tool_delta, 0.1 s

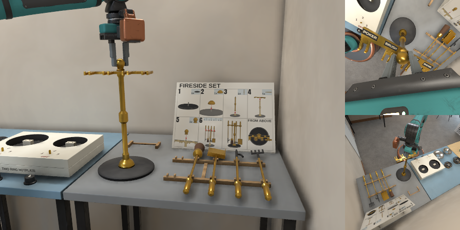R -173 49 977, 0 100 -1, 83 1 55, 31. Base. Camera 425, 0 23 97, 100 2 0

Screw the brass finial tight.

R500501499500500568496 B500500500
